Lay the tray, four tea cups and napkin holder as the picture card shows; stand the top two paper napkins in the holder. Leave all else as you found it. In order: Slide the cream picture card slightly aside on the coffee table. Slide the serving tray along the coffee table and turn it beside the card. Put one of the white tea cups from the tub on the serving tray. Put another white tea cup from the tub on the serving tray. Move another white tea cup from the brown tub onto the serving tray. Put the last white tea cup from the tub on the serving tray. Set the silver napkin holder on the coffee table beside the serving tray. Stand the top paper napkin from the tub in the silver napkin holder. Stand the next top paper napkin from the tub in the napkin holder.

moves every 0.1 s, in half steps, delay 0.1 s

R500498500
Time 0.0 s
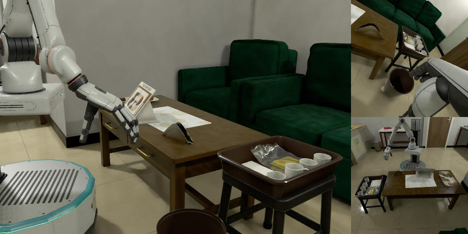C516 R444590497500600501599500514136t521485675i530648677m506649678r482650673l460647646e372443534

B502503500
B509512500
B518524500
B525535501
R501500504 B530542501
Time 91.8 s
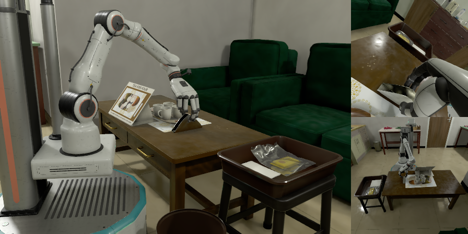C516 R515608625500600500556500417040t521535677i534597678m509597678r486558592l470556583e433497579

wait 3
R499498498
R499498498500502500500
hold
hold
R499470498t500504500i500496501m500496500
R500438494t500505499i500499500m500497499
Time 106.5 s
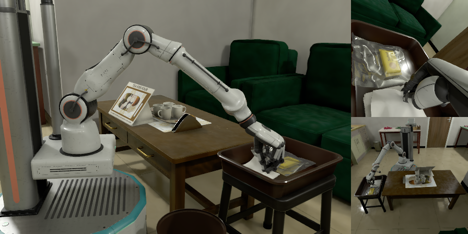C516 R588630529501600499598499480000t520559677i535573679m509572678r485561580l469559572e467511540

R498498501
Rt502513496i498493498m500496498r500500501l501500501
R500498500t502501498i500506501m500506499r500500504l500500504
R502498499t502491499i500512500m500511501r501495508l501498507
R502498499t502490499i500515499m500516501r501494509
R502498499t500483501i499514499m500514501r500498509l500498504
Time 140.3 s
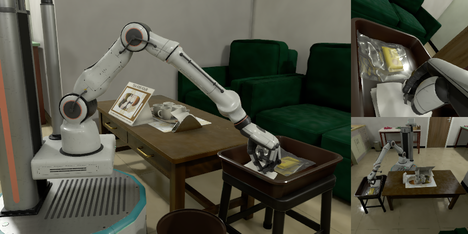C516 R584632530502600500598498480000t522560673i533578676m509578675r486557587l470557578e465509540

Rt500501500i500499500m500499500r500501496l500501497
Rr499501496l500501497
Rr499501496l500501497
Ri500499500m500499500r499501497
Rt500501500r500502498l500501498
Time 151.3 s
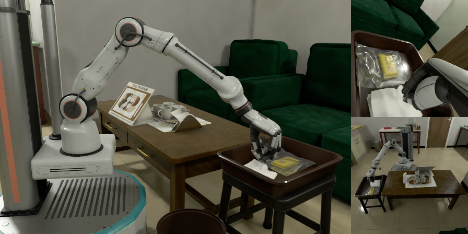C516 R584619530501600499598499480000t521559677i534574678m509573678r486558587l470557579e460505541

R496500507500478500500t500493500i501508501m500507500r500499502l500499502
R496500507500472500500t500486500i501512501m500511500r500500503l501498504
R495502509500470500500t500481500i500514500m500518500r500500503
R495502509501468498500i499513499m500514500r500500503l500500503
R493502510502466499500t500493500r500500503
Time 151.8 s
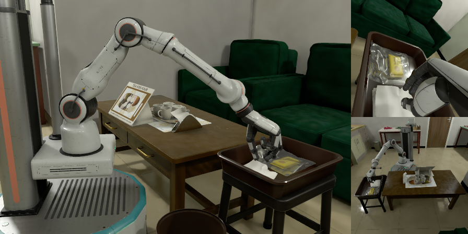C516 R583620532501600499600499502024t521543676i534587678m509589677r486558591l470555583e460505539

R494500513502464501500i500504500r500499502
R494500513502460501500
R494502515502454501500
R493504517502450499500
R493504517502450499500
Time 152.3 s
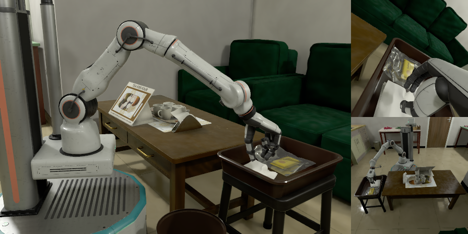C516 R582621536501600500592499540033t521539677i534594678m509594678r486557593l470556584e463508536

R492504514502450501500
R491502516501450502500
R491504516501452502500
R493504517502450501500
R493504517502450501500
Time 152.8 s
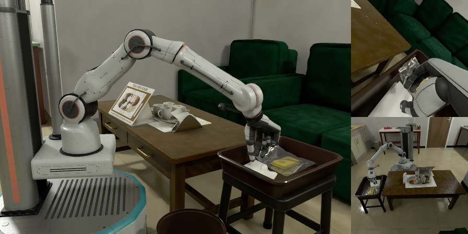C516 R580622540501600500563499578033t521539677i534594678m509594678r486557593l470556584e470515532

R491504516501452502500
R492504514499458502500
R495504511499468502500
R496500507501480502500
R497500503502490501500
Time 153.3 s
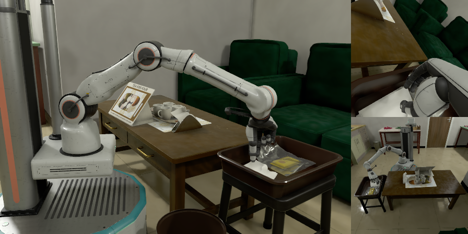C516 R579623544501600501530499596033t521539677i534594678m509594678r486557593l470556584e477525531

hold
hold
R501510498
R502522494
R502528494
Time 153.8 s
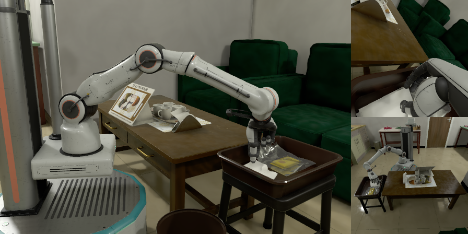C516 R579625544501600501527499596033t521539677i534594678m509594678r486557593l470556584e479527531

R501522496
R499512498
hold
hold
hold
R500500500
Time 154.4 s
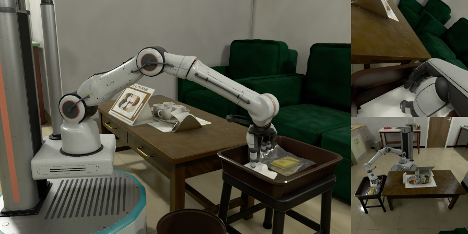C516 R579629543501600501527498596033t521539677i534594678m509594678r486557593l470556584e480529530

R500504500
hold
R498502499
R498502499
hold
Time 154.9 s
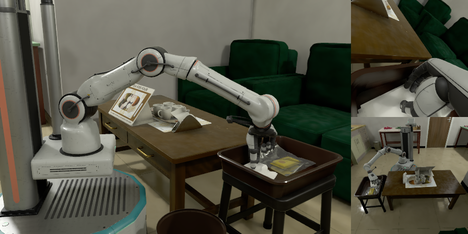C516 R579630543501600501527499596033t521539677i534594678m509594678r486557593l470556584e480530530

R500502500
hold
hold
R498500499
hold
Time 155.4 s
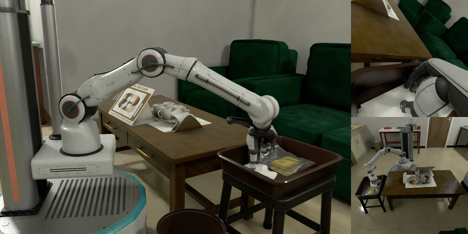C516 R579631543501600501527499596033t521539677i534594678m509594678r486557593l470556584e481530530

hold
R499500502
R499502502
hold
R498498499
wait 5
R499500498t500503500i500498500m500498500
R497502495t500509500i500492500m500492500
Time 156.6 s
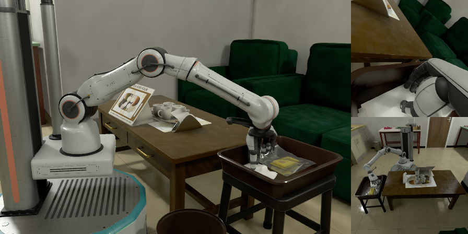C516 R579631543501600501527499596033t521539677i534593678m509594678r486557593l470556584e481530530

R498504493499502502500t500505500i500490500m500490500
R498502493t500505500i500495500m500495500
R496502493500500500500t500504500i500496500m500496500
R496504493m500498500
R497504495t501501499
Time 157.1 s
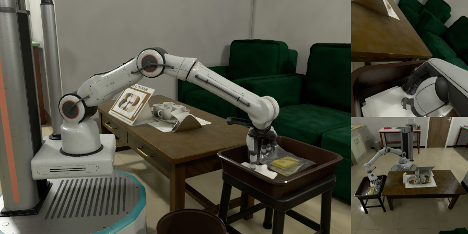C516 R578632541500600501528499596015t521548676i534584678m509584678r486557593l470556584e481530529

Rt501506498i499495499m500496499r500501497l501500498
R499502498t501509497i499494498m500495498r500500496l501501496
R499498498t501508498r500500496
Rt500503499r500500496l501501496
Ri500500501r500500496l501501497
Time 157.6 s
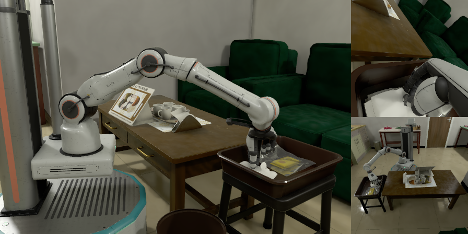C516 R578632541500600501528499596001t522556674i533578677m509579676r486557589l470557580e480530529

Rt500499501m500500501r500501496l500501497
Rt500498501m500501501r500501496l500501497
Rt500498501l500501497
Rt500498501r499502498l500500499
Rt500498501r499501501l500499502
Rt500498501i501501500r499500503l501499503
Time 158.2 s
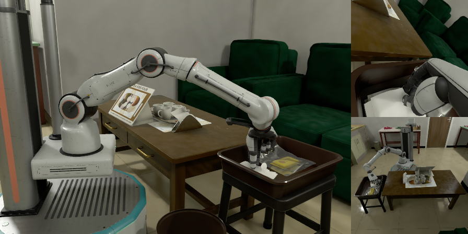C516 R578632540500600501528499596003t522554675i533578678m509579677r486559583l470558575e480530529

Rm500500501r500499504l501499504
Rt500498501r500499504l501499503
Rr500499504l500499503
hold
Rt500499500r500500502l501500502
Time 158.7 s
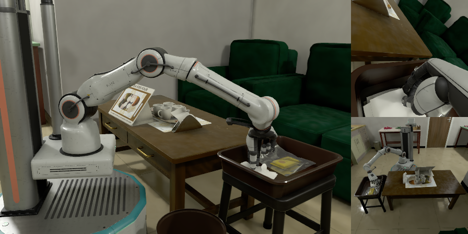C516 R578632541500600501528499596006t521552676i534579677m509580678r486558589l470556580e480530529

Rt500504499i499498500m500498499l501500501
Rt501508498i499496499m499496498r500501498l501501498
Rt501511497i499495499m499495498r500500496l501501496
Rm500496498r500500496
Ri499496499r500501496l501501497
Rt501508497i499495498m500496499r500501496l500501497
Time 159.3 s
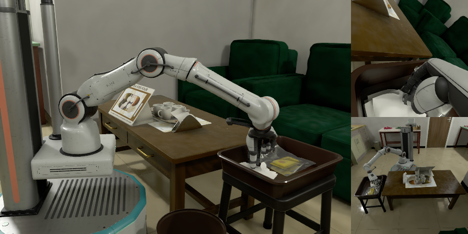C516 R578632540500600501528499596000t522557675i533576677m509576676r486558587l470557578e480530529

Rr500501496l500501497
Rr500501496l500501497
Rl500501497
Rr499501497
R498494499r499502498
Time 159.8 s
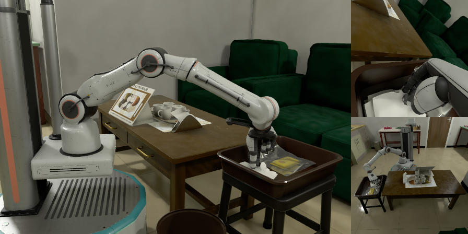C516 R578632541500600501528499596000t522556675i533576677m509575677r486559581l469559573e480530529

R498486499
R500476500
R499470502
R499466502
R500462500
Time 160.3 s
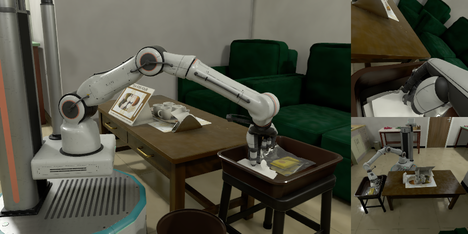C516 R578628540500600501528499596000t522556675i533576677m509575677r486561579l469559572e479528529

R500464500
R498468499
R498478499
R500488500
hold
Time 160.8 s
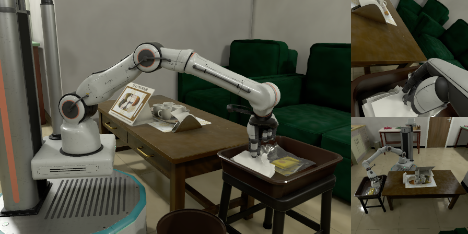C516 R578619540500600501528499596000t522556675i533576677m509575677r486561579l469559572e478526529

hold
hold
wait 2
R498514499
R498530499
R498536499
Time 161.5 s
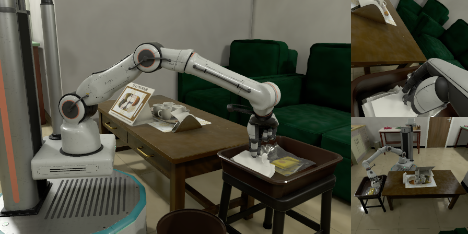C516 R578620540500600501528499596000t522556675i533576677m509575677r486561579l469559572e478526529

R500534500
R500534500
R500530500
R498516499
hold
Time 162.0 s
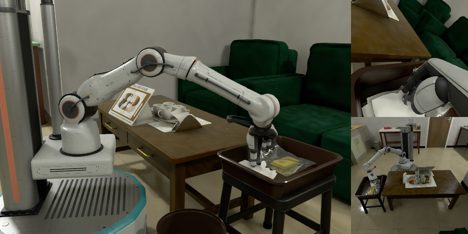C516 R578630540500600501528499596000t522556675i533576677m509575677r486561579l469559572e480530529

hold
hold
Ri499496499
Rt500504499i500499500m500501500r500499502l501499502
Rt500496501i500505501m500507501r500499506l501499505
Rt500491501i501510500m500510501r500495510l502496508
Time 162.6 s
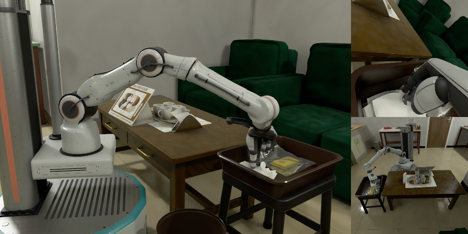C516 R578631540500600501528499596000t522556675i533576678m509576677r486560581l469558574e480530529

Rt499490501m500509501r500497510l501498509
Rr500499507l500499506
Rr500500503l500500503
Rr500500502l500500502
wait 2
Rt500504500i500497500m500495500
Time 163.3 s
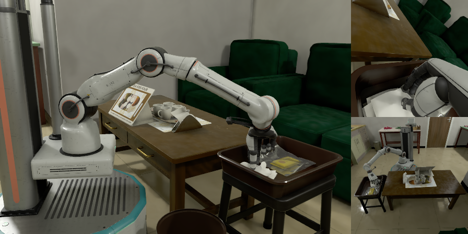C516 R578631540500600501528499596018t521547676i534586677m509586678r486557594l469556585e480530529

R499496502
Ri500497501m500495500
Rt500503501i499496501m500495500
Rt500503500i499495500m500495500
Rt500504500i500493500m500495500
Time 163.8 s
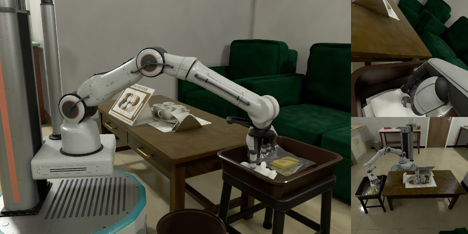C516 R578631541500600501528499596008t521551677i534581679m509579678r486557594l469556585e480530529

Rt500505500i500494500m500495500
Ri500494500m500495500
Rt500505500i500493499m500495500
Rt500506499m500495499
Rt500504499i499496499m500498499
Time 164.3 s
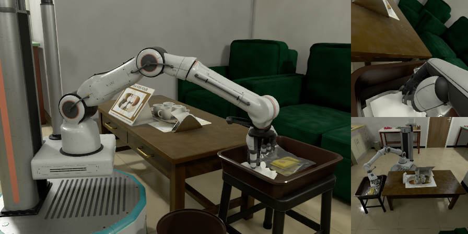C516 R578631541500600501528499596000t521554678i535573679m509573679r486557594l469556585e480530529

Rt501509497i498495498m500495497r500500499l501500499
Rt502514496i498493498m499493497r500500496l501500496
Rt502517494i498492497m499492496
Rt502517495r500500496l501501496
Rr500500496l501501496
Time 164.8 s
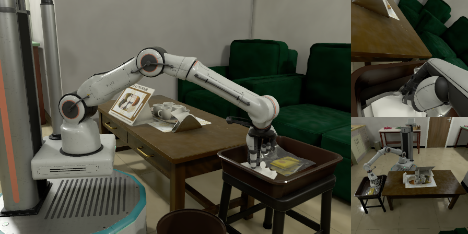C516 R578631541500600501528499596000t520555677i534571678m509572679r486557590l470556581e480530529

Rr500501496
Rr500501496l500501497
R498496499r500501496l500501497
R498490499r500501496l500501497
R500482500r500501496l500501497
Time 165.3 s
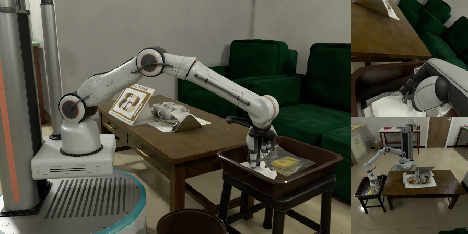C516 R578630541500600501528499596000t520555678i534571678m509573679r486558584l470558576e480530529

R500476500r499501497l500501497
R500472500r499502498l500501498
R500468500
R498470499r500502499
R498474499r500502499
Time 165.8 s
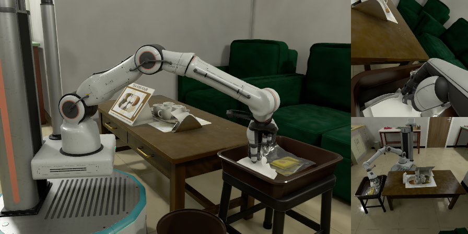C516 R578624540500600501528499596000t520555678i534571678m509573679r486560580l469559572e479527529

R498480501
hold
R500496500
hold
hold
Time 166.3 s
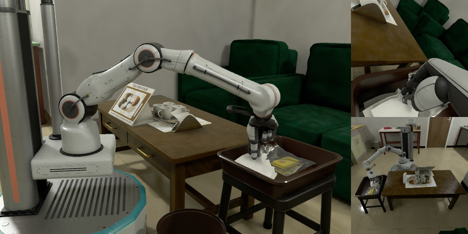C516 R578621540500600501528499596000t520555678i534571678m509573679r486561579l469559572e478526529

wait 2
R499512502
R499524502
R498530499
R498526499
R498526499
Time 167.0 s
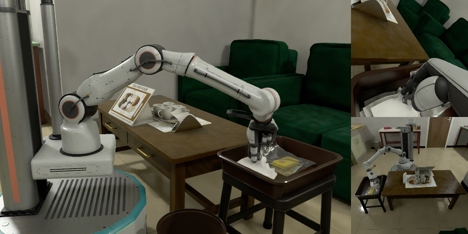C516 R578625541500600501528499596000t520555678i534571678m509573679r486561579l469559572e479528529

R500524500
R500514500
hold
R498498499
hold
hold
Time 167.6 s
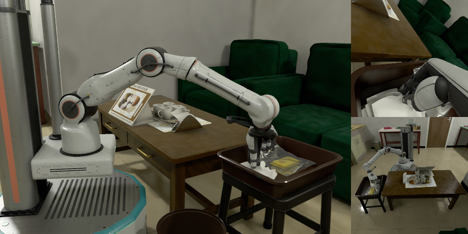C516 R578630540500600501528499596000t520555678i534571678m509573679r486561579l469559572e480530529

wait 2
Rt502514495i498495498m499494496r500500501l500500501
Rt502506497i499503500m500501498r500498506l501499502
Rt501496499i500510500m500509499r500496512l501498506
Rt501493500i499507499m500511500r500499508l501498506
Rt500491501i500511500m500510501r500499503
Rt500495500i500506500m500504500r500500503l500499502
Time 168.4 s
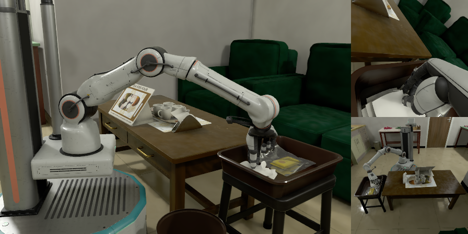C516 R578630540500600501528499596009t521551677i533579678m509583678r486558590l469557579e480530529

Rt500499500r500499504l500500502
Rl500500502
Rl500500502
Rr500500501l500500502
Rl501500502
hold
Rl501499501
Rt500506500i500495500m500495500l500499502
R500496500l500499501
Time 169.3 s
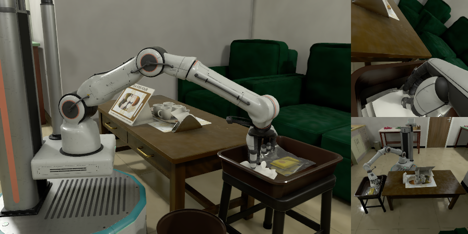C516 R578630540500600501528499596015t521548677i534584678m509585678r486557594l470556583e480530529

Rt500506500i500495500m500495500
Rt500505500i500495500m500495500
Rt500505500i500495500m500495500
Rt500505500i500495500m500495500
Rt500505500i500494500m500495500
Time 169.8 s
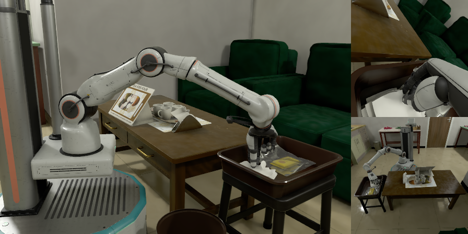C516 R578630540500600501528499596000t521557677i534576678m509576678r486557594l470555584e480530529

Rt500506499i500494499m500494499
Ri499496499m499497499
Rt501513496i498494498m499494497r500500497l501500498
R498494501t501517494i497492497m499492496r500500496l501501496
R498488501t502518494m499491496r500500496
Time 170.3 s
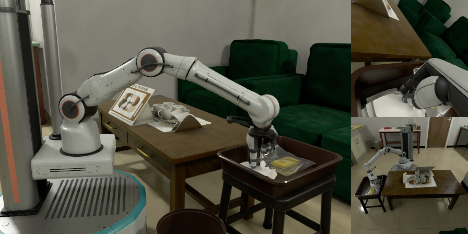C516 R578630540500600501528499596000t521557678i534573679m509574679r486557593l470555584e480530529

R500482500r500500496l501501496
R500478500r500500496l501501497
R498472499r500500496l501501497
R498468499r500501496l500501497
R500470500r499501496l500500497
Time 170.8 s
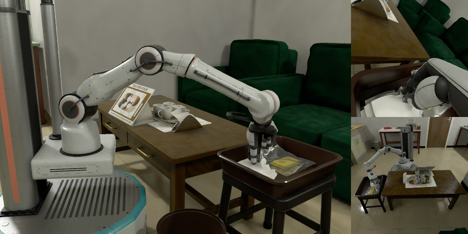C516 R578625541500600501528499596000t521558678i534572679m509574679r486557587l470557578e479528529

R500474500r499501496l500501497
R500480500r499501497l500501497
Rr500502497l500501498
hold
Rr500502499
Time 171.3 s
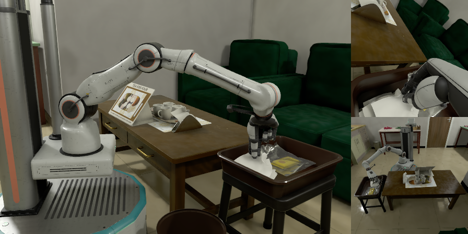C516 R578620540500600501528499596000t521558678i534572679m509574679r486559581l469559573e478526529

R498498501r499502499
hold
hold
hold
R497472495
R496444491
